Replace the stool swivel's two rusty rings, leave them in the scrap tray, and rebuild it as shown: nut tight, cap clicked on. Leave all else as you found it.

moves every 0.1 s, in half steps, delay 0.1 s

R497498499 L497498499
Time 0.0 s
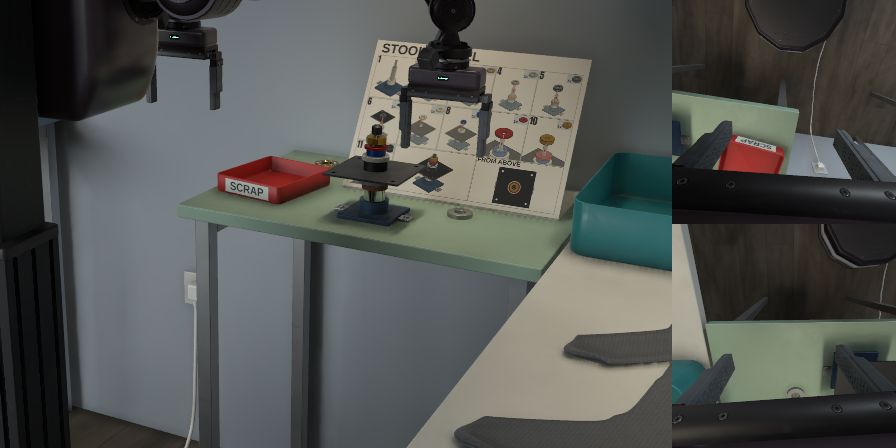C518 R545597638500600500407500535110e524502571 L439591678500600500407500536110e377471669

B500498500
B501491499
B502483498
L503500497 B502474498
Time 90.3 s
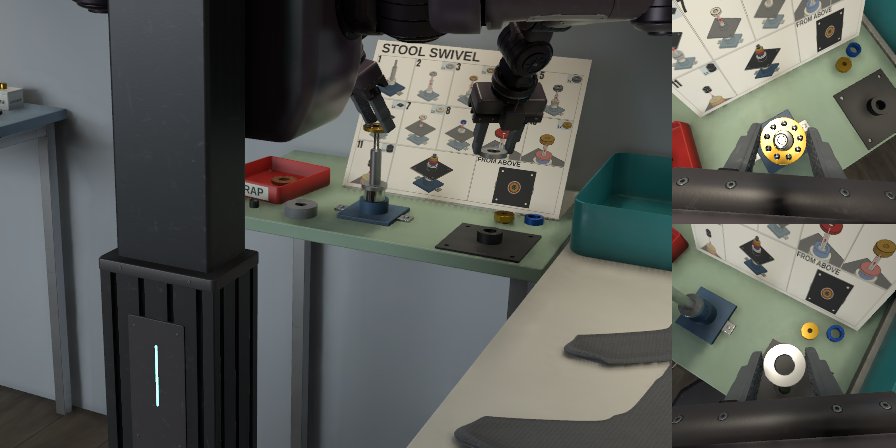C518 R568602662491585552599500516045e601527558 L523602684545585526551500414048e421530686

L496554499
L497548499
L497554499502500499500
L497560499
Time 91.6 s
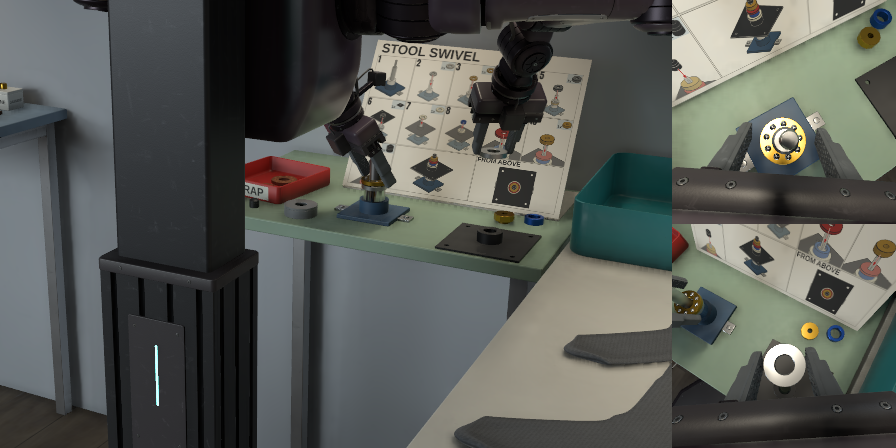C518 R568602662491585552599500516045e601527558 L523622684545585527551500414068e422541685

R465488514 L493474498500504500509
R439482527 L474474498500516500500
R418476538 L453482497500526500500
R405474544e490472602 L441492494499532498500
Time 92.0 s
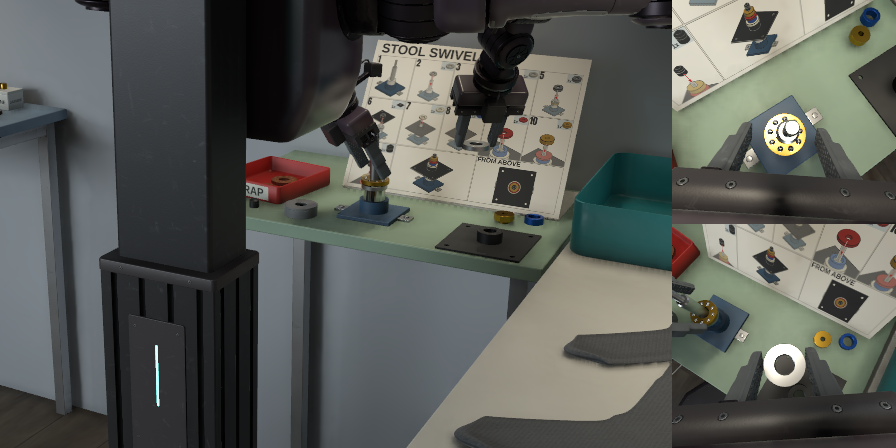C518 R556599668491585552599500516045e601525570 L518618684547585522541500409070e414538685

R403476545e480468610 L437500494499534498500e426486487
R406476546 L436508492500536500500
R405478544 L440512491500536500500
R407484544 L441516492500534500500
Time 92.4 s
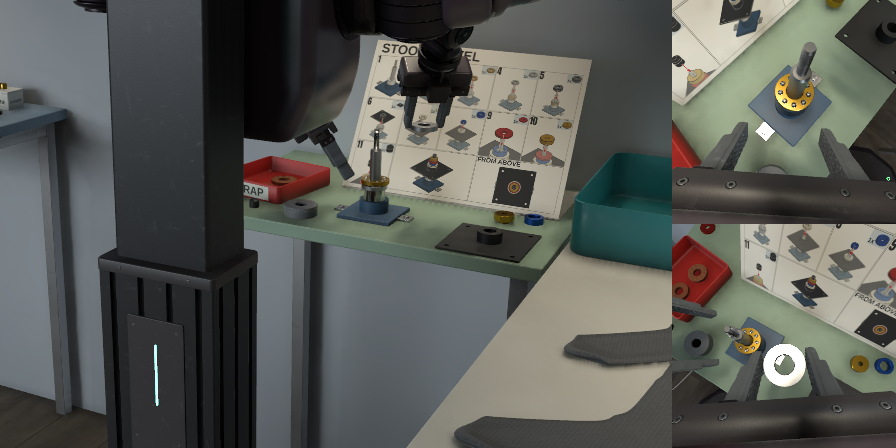C518 R535594678492585551599500516045e595519594 L504619683552585508515500401077e397535681

R412492540 L441520492500534500500
R436504528 L444526491500534500500
R463510516 L451530493500530500500
R487508504 L470526493500522500500
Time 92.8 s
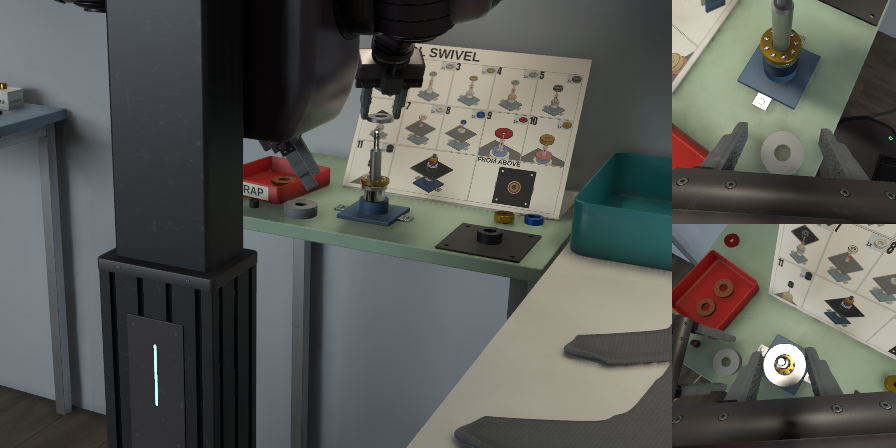C518 R521595686492585552599500516045e587518609 L492625681552585495490500400077e387536677

L487520494500514500500
L497510497501508502500
hold
L500498500500500500500
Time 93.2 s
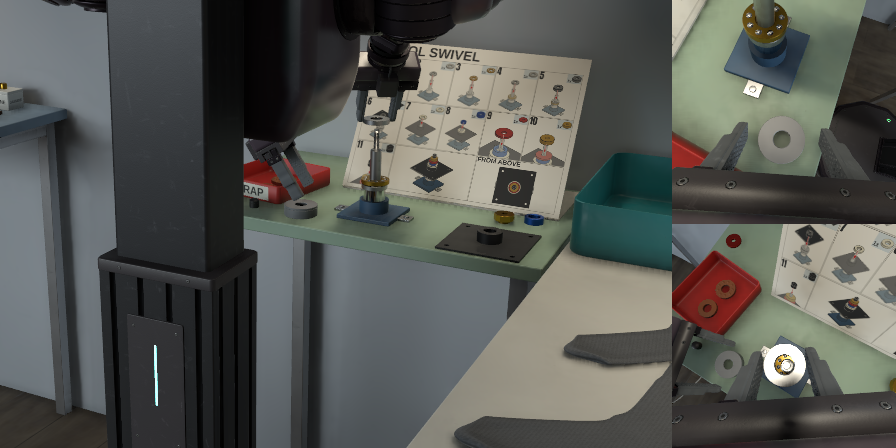C518 R521595686491585552599500516045e586518609 L491628681551585491483500401077e387536677

hold
L499498498
hold
L503498497
R503498497
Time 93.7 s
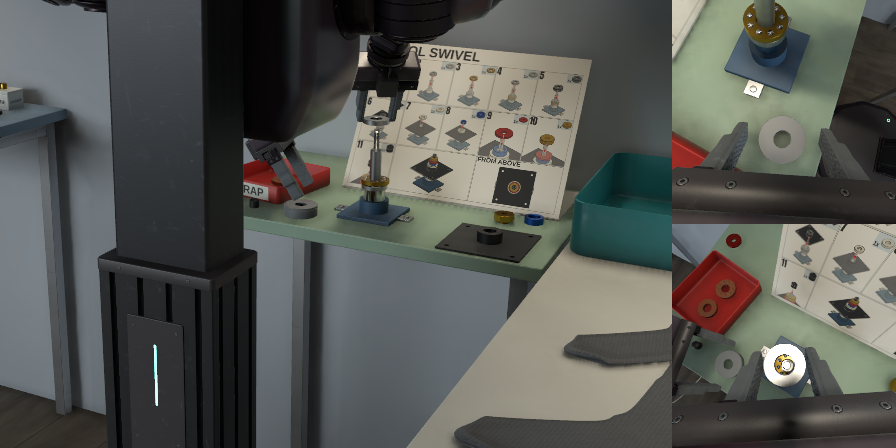C518 R521595686491585552599500516045e586518609 L490628681552585491483500401077e387536677

hold
L501498497
hold
hold
R499510496 L499516498
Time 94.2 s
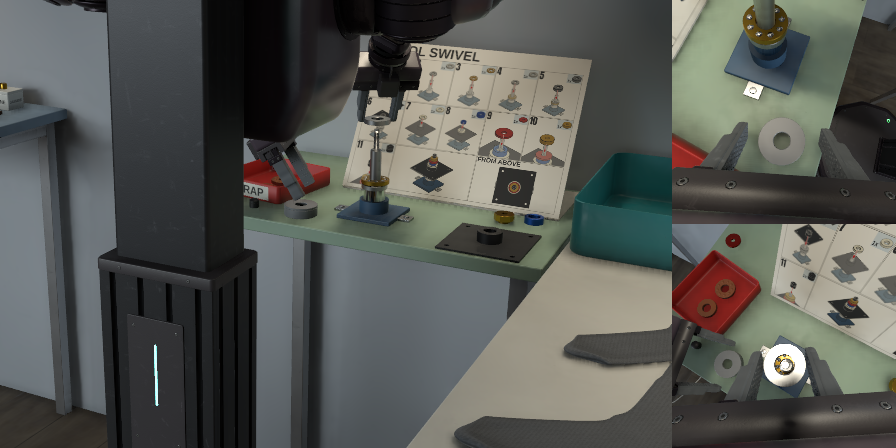C518 R521595686491585552599500516045e587518609 L491628681552585491483500401077e387536677

R501526496e496510508 L499532498
R501544497e495514510 L499536498
R500554500e497526509 L501530497500500500472
R499550498500498500500 L499518498
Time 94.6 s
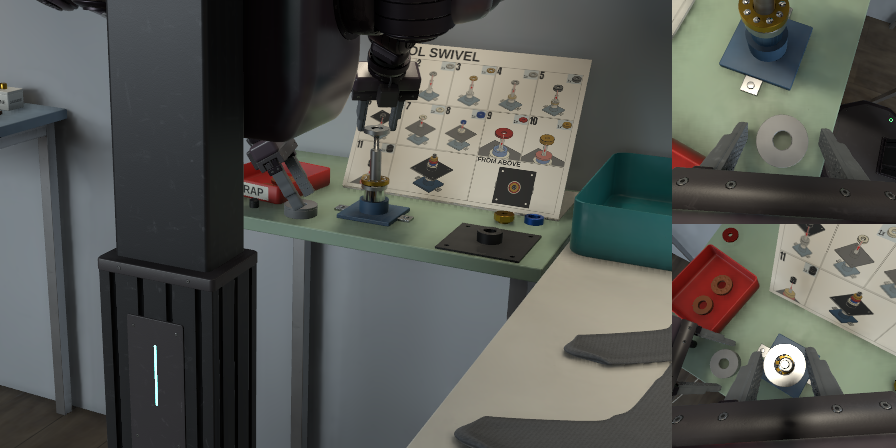C518 R521603685492585551599500516045e586522610 L491634681552585491483500401077e389539677

R501544496
R501546496
R501550496
R501542497
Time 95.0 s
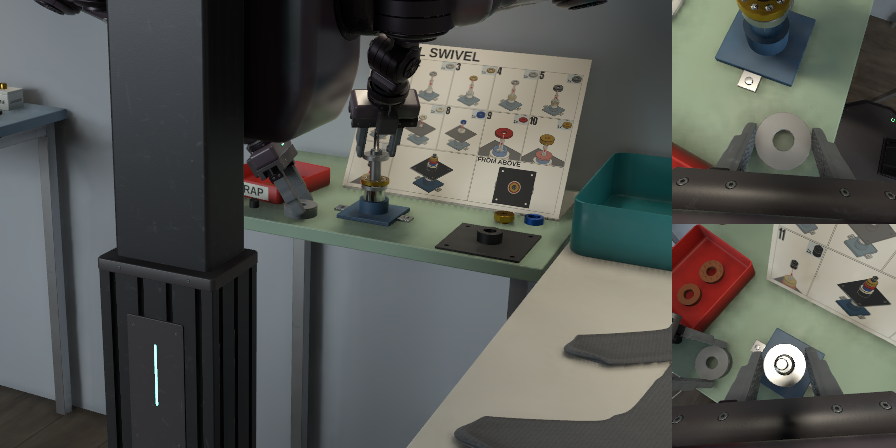C518 R521614685491585551599500517045e586528611 L491636681552585491483500401057e389540677

R501528497500500500519
R499512498
R499504496 L501498497500500500490
L499496498
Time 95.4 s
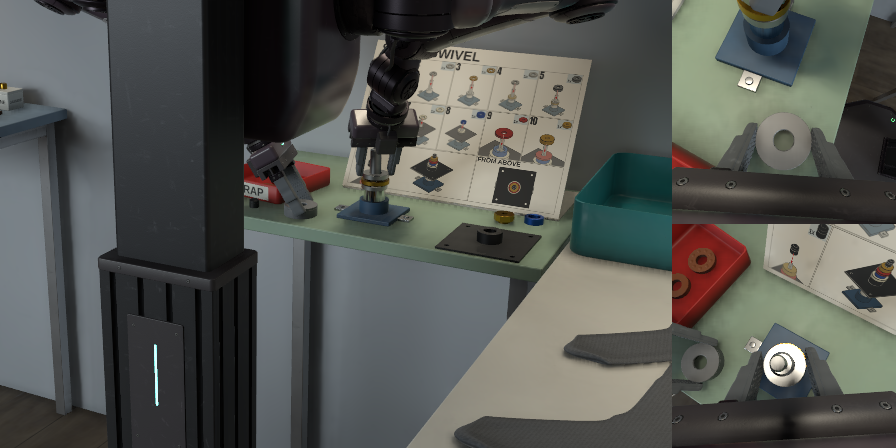C518 R521620685491585551599500517046e586530612 L491636681552585491483500401056e390540677

L499490498
L501478497500498500500
L502464499500496500500
R502490493 L504442501500486500500e489474497
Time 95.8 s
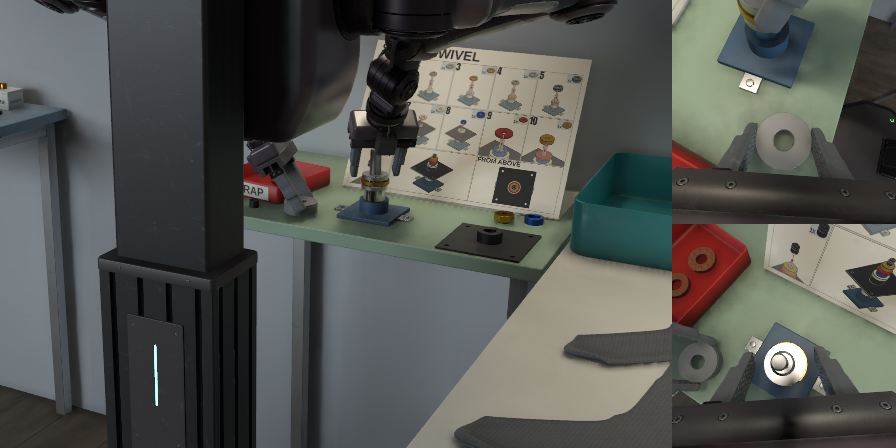C518 R521620685491585551599500517064e586530612 L491632681552585492485500401056e388538677

R505480484 L511420501500474500500
R518480458500502500500 L520408502501468502500
R536488431500504500500 L530404502501466502500
R556496422500504500500 L547410501500466500500
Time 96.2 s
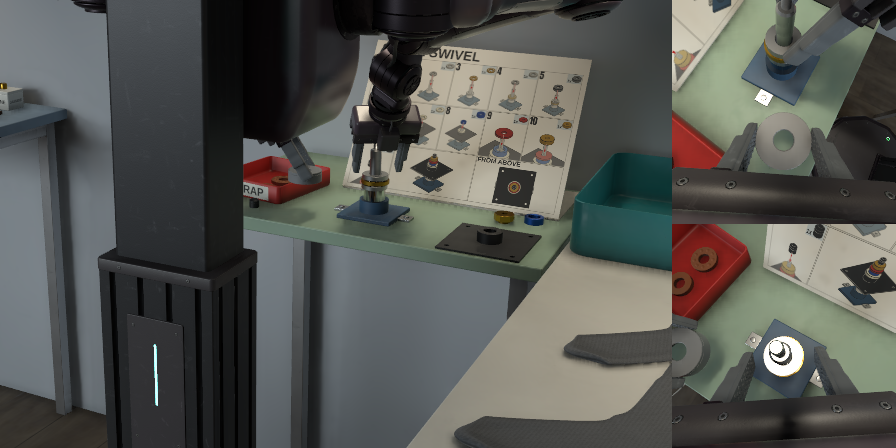C518 R523617679492585551599500516064e591529604 L494615682552585502504500400056e387531677

R572504425500504500500e547496406 L558416502500466500500
R583514434500504500500e540500394 L569426504500464500500e580462532
R586520442500504500500e532508388 L575438504500464500500
R590522449500504500500e524510389 L582454504500466500500
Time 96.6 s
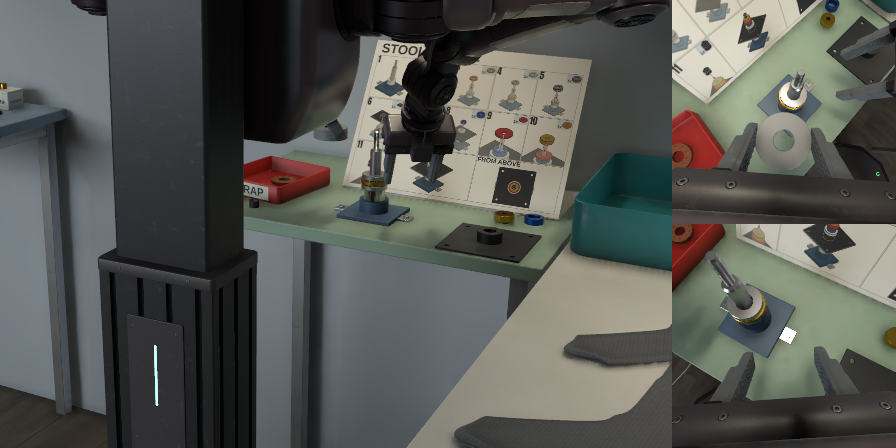C518 R540618664494585552599500513064e600529580 L507597683550585516531500405056e403524683

R592524454500504500500e511508395 L579472503500468500500
R590526459 L558492502502476499500
R583526466500504500500 L530510502502486499500
R561520475 L507510502500494500500
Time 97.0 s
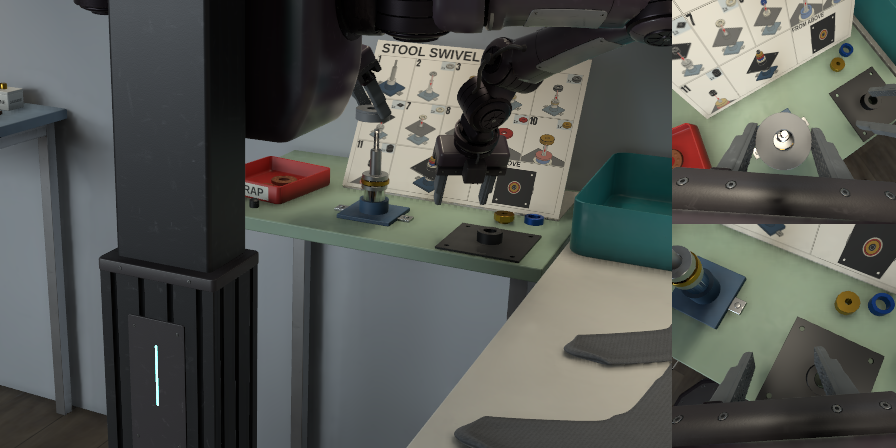C518 R561624654495585552599500510064e601531559 L523593684545585526549500413056e421521685

R537512485
R517504494e496508489
L497500499
hold
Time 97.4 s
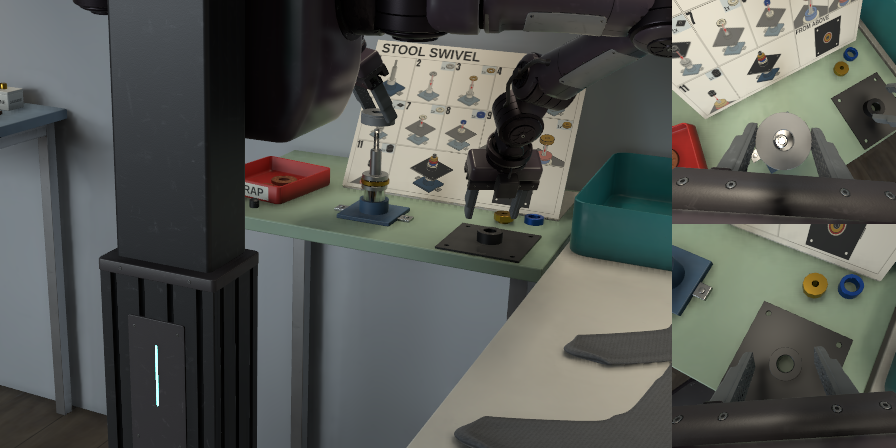C518 R568627651495585552600500509064e600532554 L523594684545585527551500414056e422522685

R498498501
hold
hold
R496498499 L496498499
R494498500 L494498500
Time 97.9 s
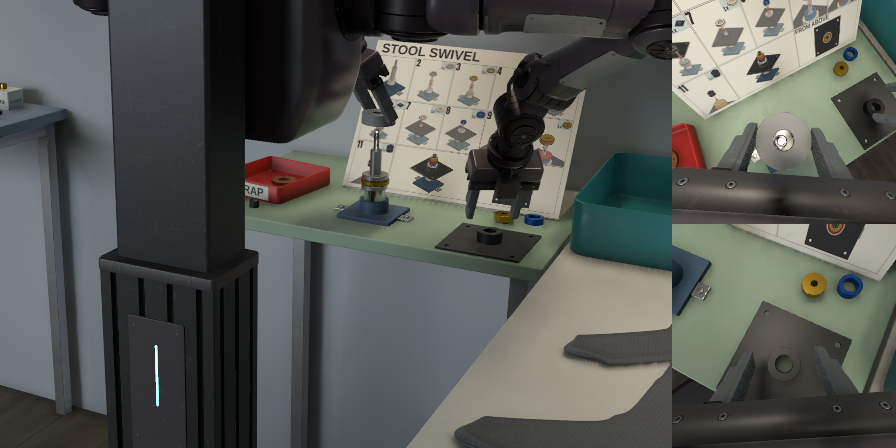C518 R568627651495585552600500509064e600532554 L523594684545585526551500414056e422522685

hold
L496500499
hold
hold
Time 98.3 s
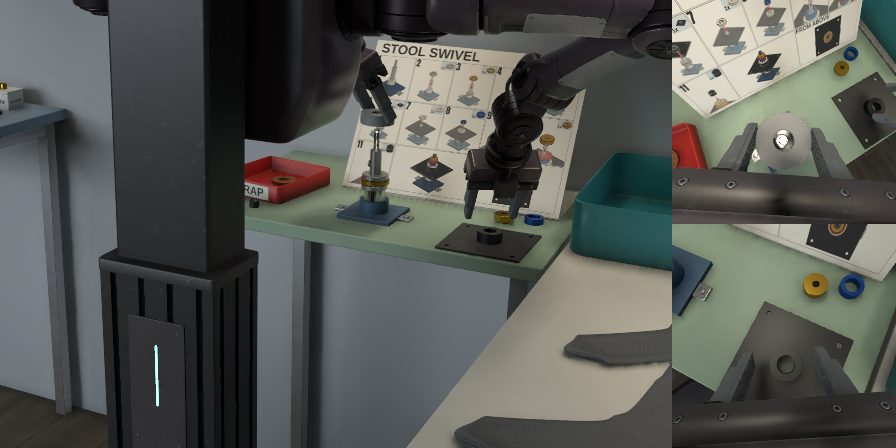C518 R568627652495585552600500509064e600532554 L523594684545585526551500414056e421522685

R499516498 L497512499
R499532498 L497528499499498498500
R497534499 L500546500
R497528499501500497468 L498558501
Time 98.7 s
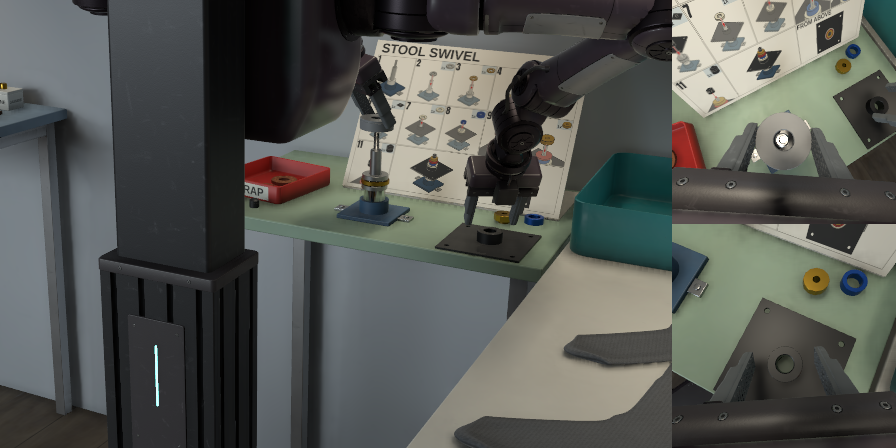C518 R568631652495585552600500509064e600534557 L523599684545585527551500414056e421525686

R497518499 L497554499
R497506499 L497544497
L497550497
L497558499e508524499
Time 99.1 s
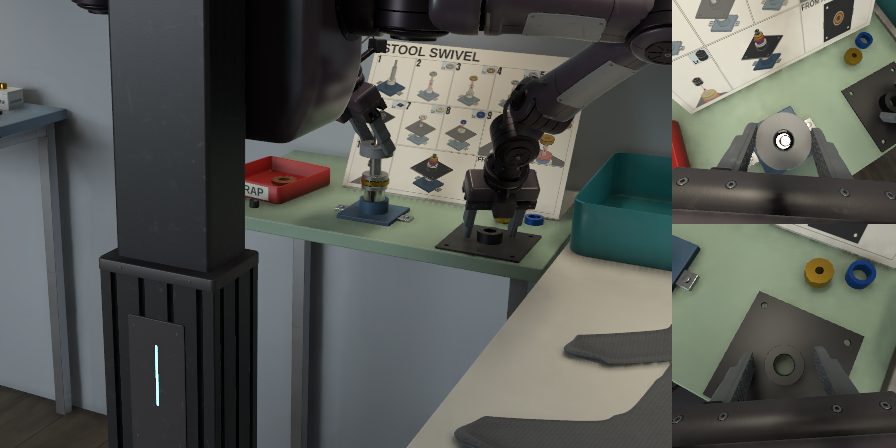C518 R568635652496585552600499509059e601534558 L523611684545585527551500414056e422532686

L497548499e506520500
L497530499500500500521
L497514499
L497504499
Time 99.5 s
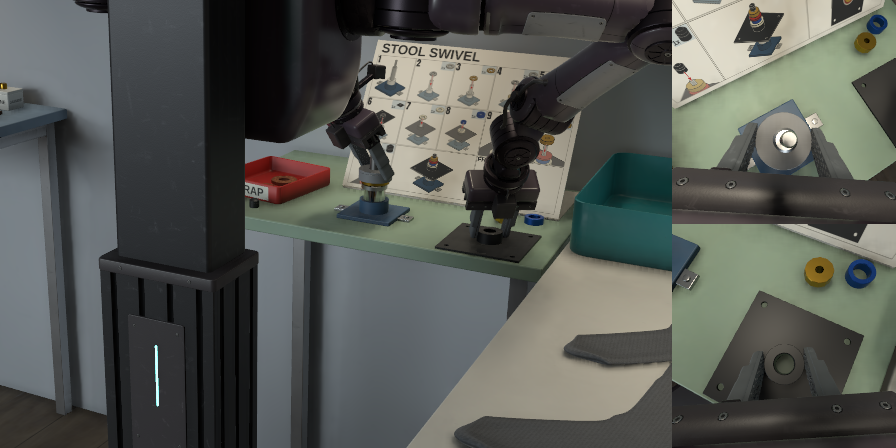C518 R568635651496585552600499509042e601534558 L523620684545585527551500414056e423535686

R497494499
R497490499
R498478501
R496460501
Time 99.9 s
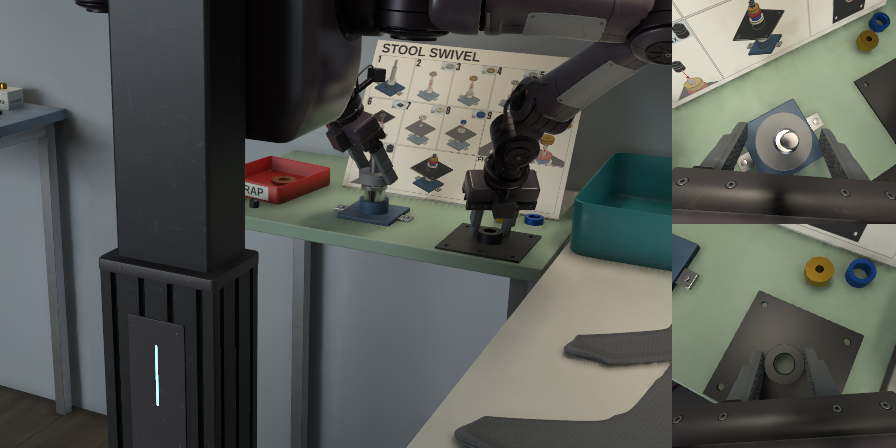C518 R568634651496586552600499509042e600534557 L523621684545585527551500414077e423535686

R491436503 L495484497
R484412508 L491470497
R472404516 L466472494500498500500
R460408526 L437484496500496500489
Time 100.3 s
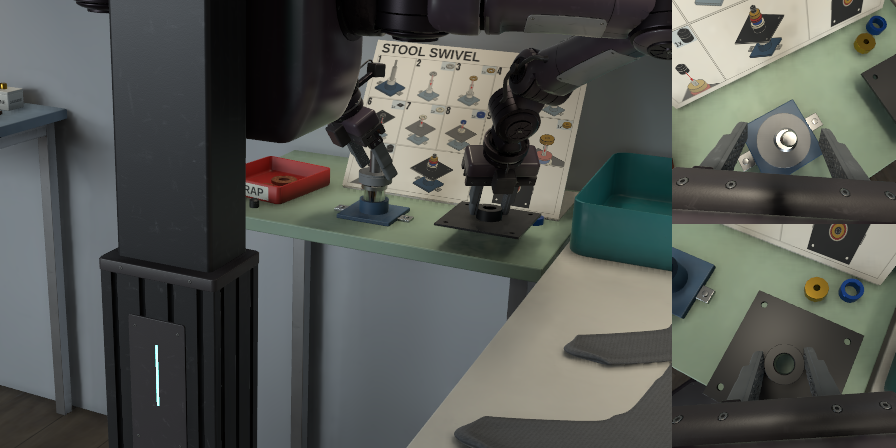C518 R566620653496585552600499509042e600531554 L522617684545585527552500414077e420533686

R448416534 L411496505502494499500
R440424541e504468575 L394506512500492500500
R433434546 L389516516500490500500
R432442548 L391518520500490500500e398500465
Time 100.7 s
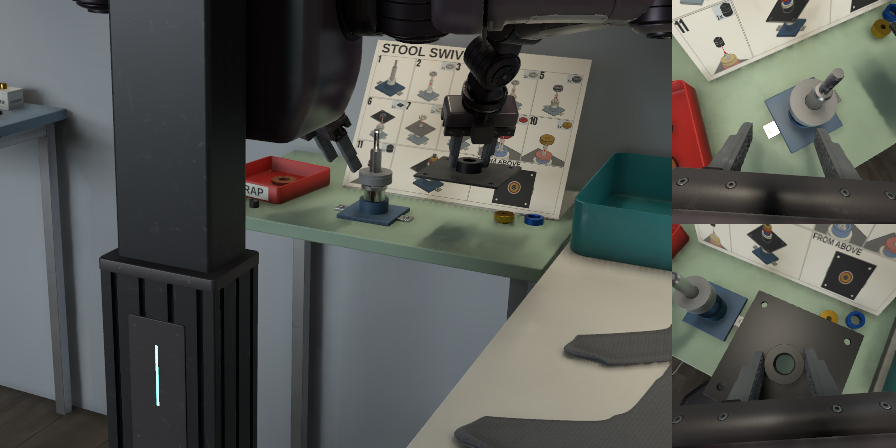C518 R555604661496585552600499509042e601525569 L502617686543585529556500417066e399533682

R428450549 L393522521500492500500e399498456
R424454551 L394522523500492500500
R422462551503498501500 L394526523500492500500
R421470554 L394526525500492500500
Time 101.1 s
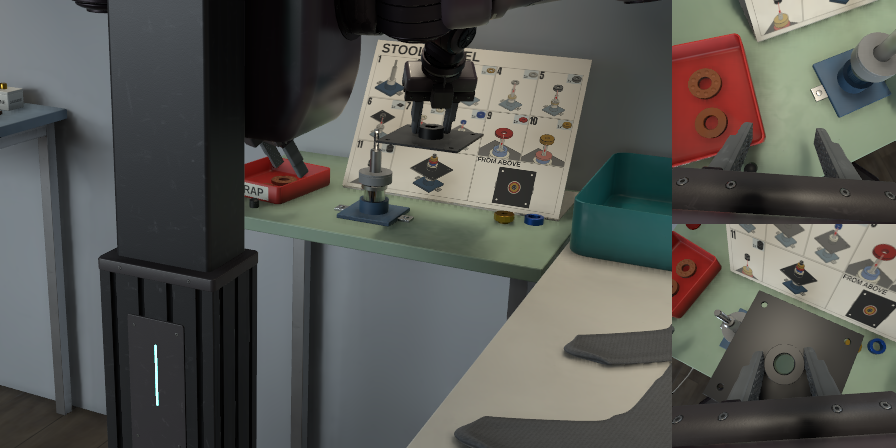C518 R539594672496585552600499509042e596518591 L478622691541585532562500421066e376533670

R424482551 L399524525500492500500
R429490547 L405524524500492500500
R451500531e459496560 L428520518500494500500
R473508515e475500534 L453512511500496500500
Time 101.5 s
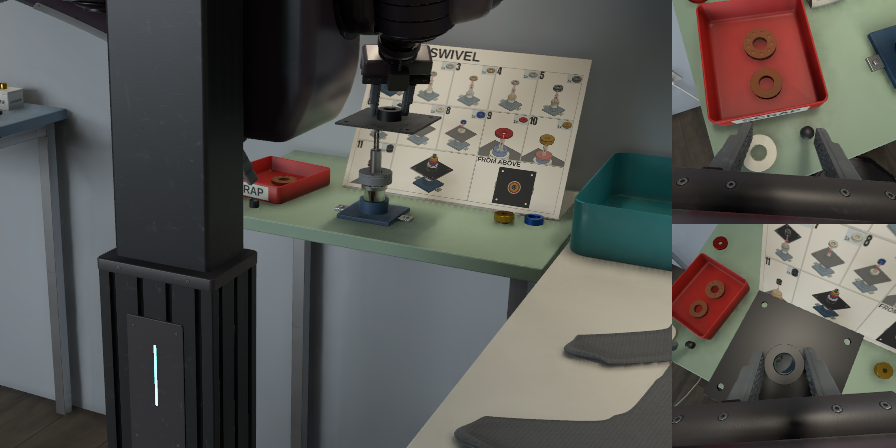C518 R522592684495585552600500510042e586516609 L457628697539585534566500425066e362534655

R494506502e488500515 L480504504
R503498497e499504503
R503494495500498500500e500500500
R501494496
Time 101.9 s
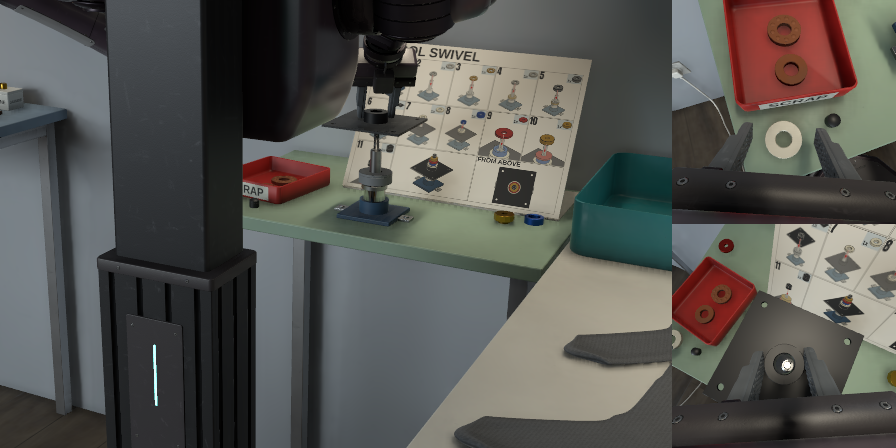C518 R521593686495585552600500510042e585516611 L453629698539585535567500426066e361534654

hold
hold
hold
R504494494
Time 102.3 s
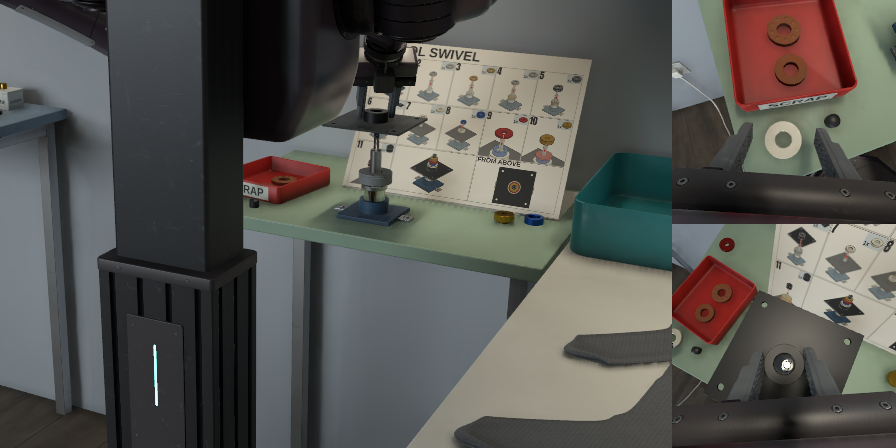C518 R520593686495585552599499510042e585516611 L453629698539585535567500426066e361534653

R506494494 L505496496
hold
hold
hold
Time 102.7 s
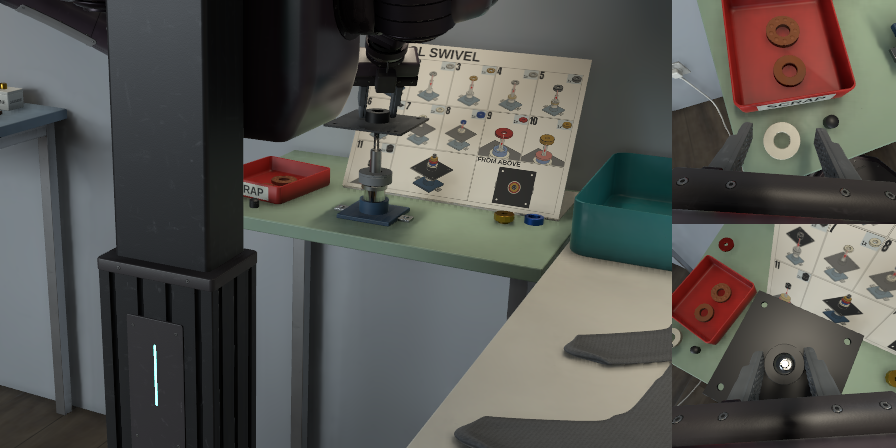C518 R521593685495585552599499510042e585516610 L453629698539585535567500426066e361534654

R499512496 L499516496
R501532496 L499532496
R501550497 L501534497
R501556497 L501528497500500500472
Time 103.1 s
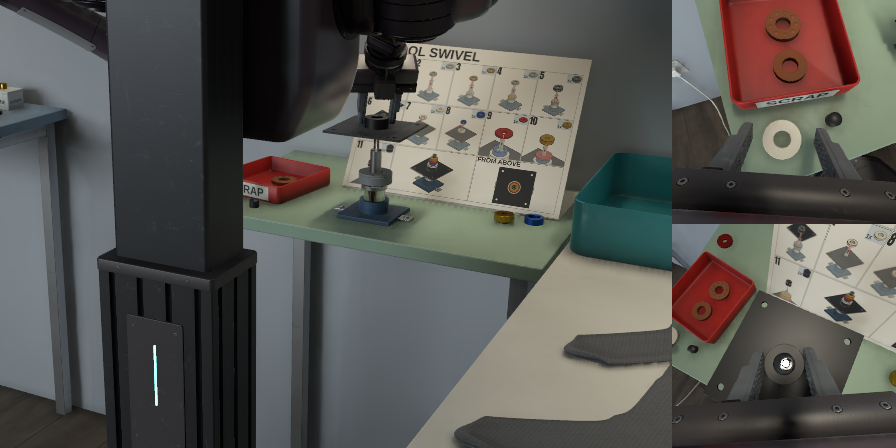C518 R521599685495585552599499510042e585520611 L453633698539585535567500426066e363535656

R501556496 L501518497
R500548494 L499506498
R501538496
R501530497501502502518
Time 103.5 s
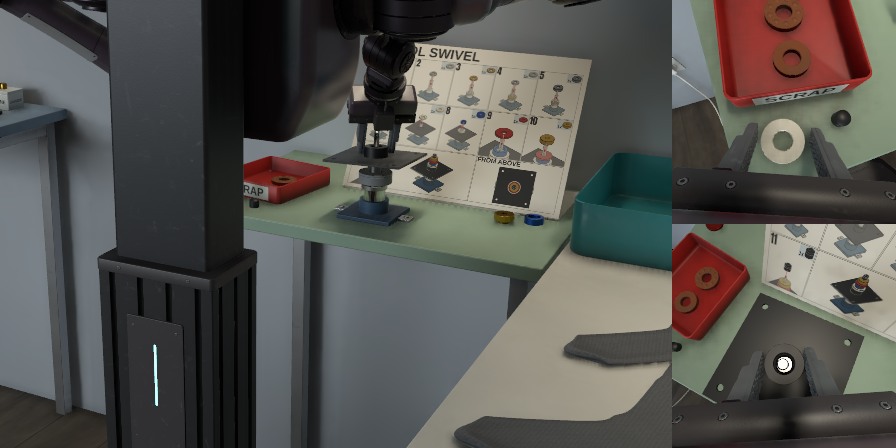C518 R521612685495585552599499510042e585527612 L453637698539585535567499426047e364536657

R501516497
R501502497500500500500
hold
L501498497
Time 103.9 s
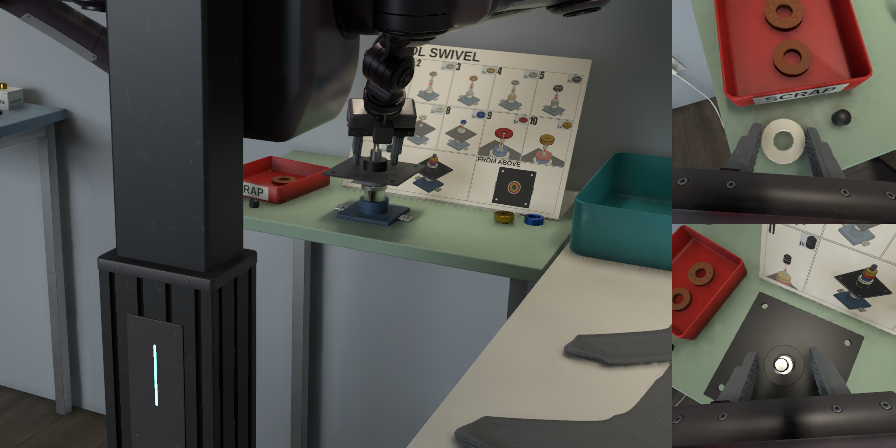C518 R521615686495585552600500510060e585528613 L453637698539585535567499426046e364536657

L501496497
R501498496 L501490497
R501486496e498488501 L501476497
R502472493502502499500 L505462496
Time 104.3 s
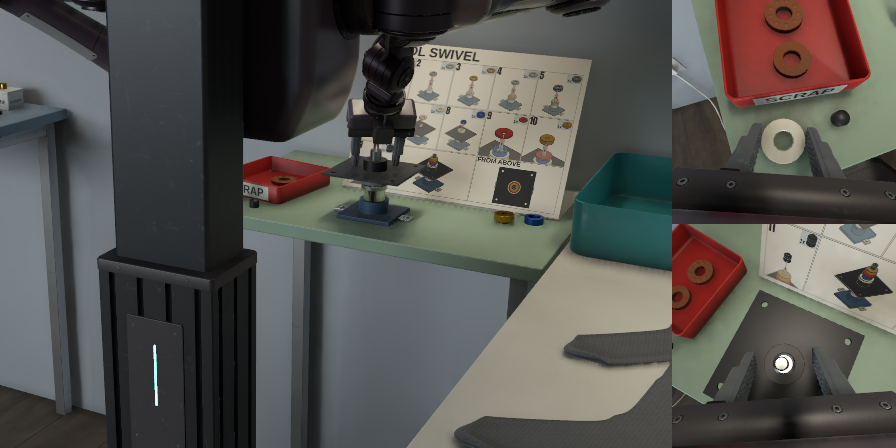C518 R521614685495585552600500510060e585527613 L453635698539585535567499426046e363535656

R512468473500510500500 L519440494501502502500
R527472453500518500500 L539422489501506502500e509482514
R556486446500526500500 L558420485500508500500e523480530
R582500449500532500492 L575426483500508500500e541484547
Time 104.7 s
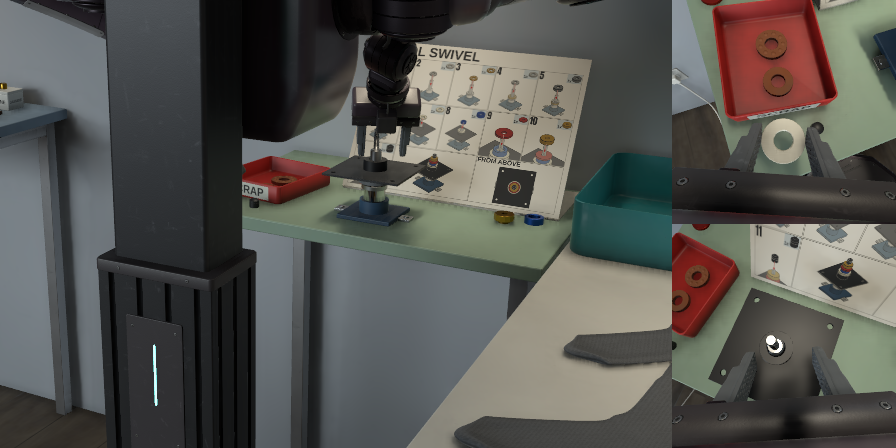C518 R527609677502585552600500497060e588524607 L461620697540585533564500423046e364532658

R599512463500536500500 L585434482500506500500e558480561
R604522476500536500500 L590442480500506500500
R603530487500534500500 L592448480501508502500
R602532495500534500500 L594452479500508500500
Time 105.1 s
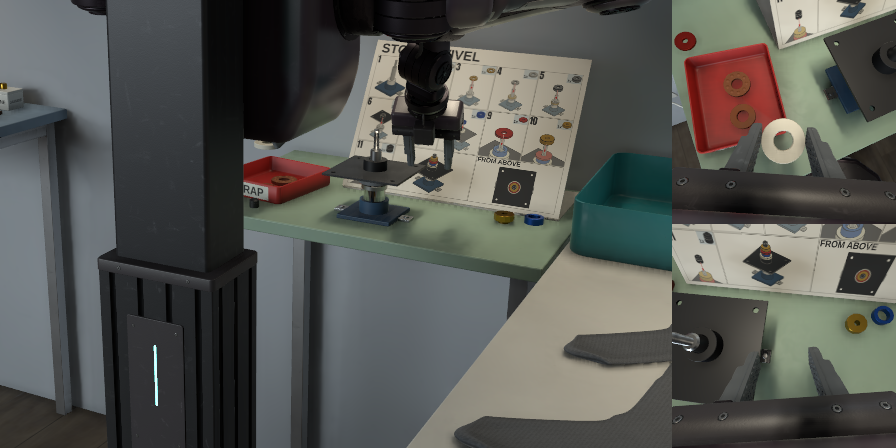C518 R550613672515585550596500470052e595526595 L480607693542585531560500420046e379527672

R601534500500536500500e511510477 L594456479500506500500
R599534505500536500500 L594458479500506500500
R599534511499536498500 L597462480502508499500
R597536514499534498500 L599468480502508499500e602478529
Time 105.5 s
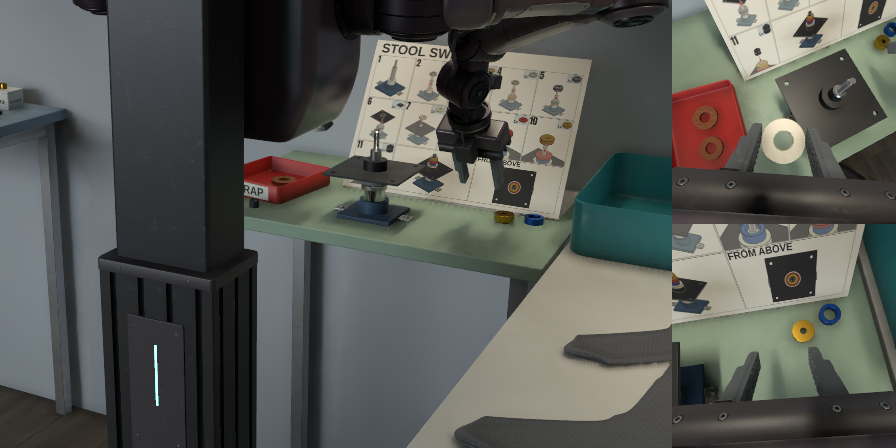C518 R572621673528585543584500445052e597529591 L502598688543585529555500417046e400522682

R595532519502534499500 L596474478500506500500e604476520
R587528520502532499500 L590482478499506498500
R561516520500524500500 L566494484
R535506516500514500500 L537504492500504500500
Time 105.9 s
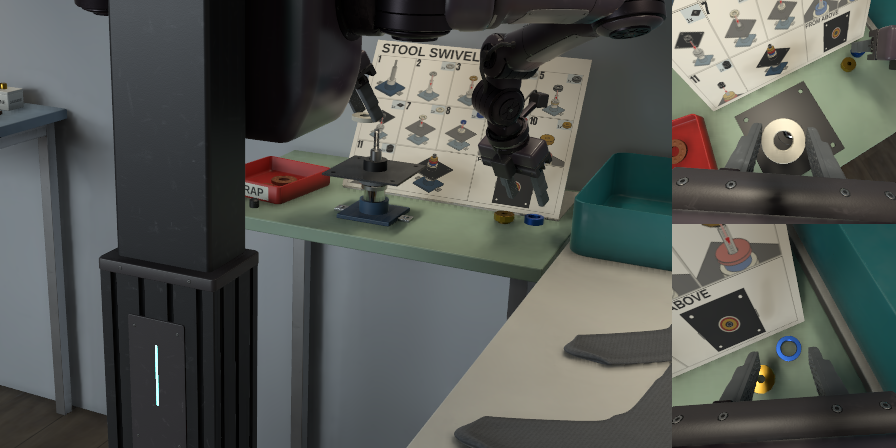C518 R591628677537585536569500428052e596532593 L521594684545585527552500415046e420519685

R513500508 L513504496
R501496502501502497500
R497496499
R497498499500500500500
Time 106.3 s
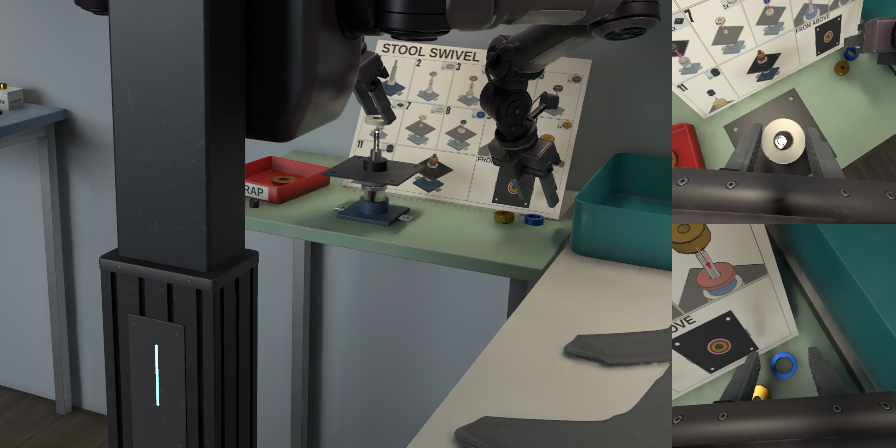C518 R593628679539585535567500426052e595533594 L523595684545585527551500414046e422519685

hold
hold
L497500499
hold
R496498499 L496500499
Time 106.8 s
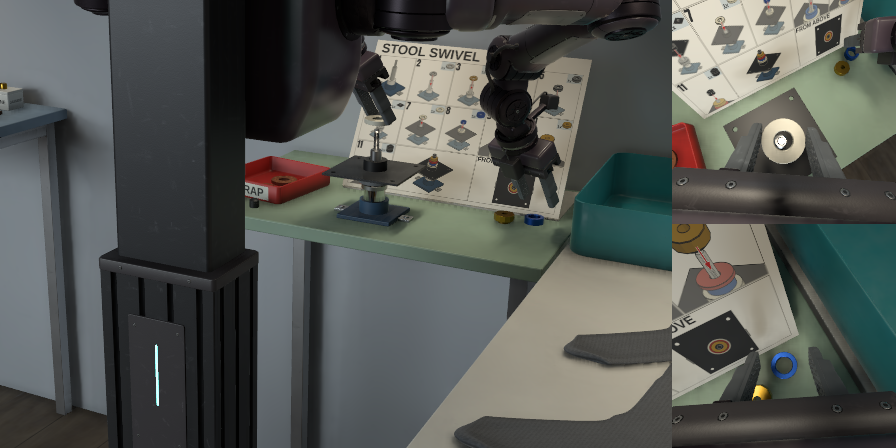C518 R593628679539585535567500426052e595533594 L523595684545585527551500414046e422519685

R494496500 L494500500
hold
hold
hold
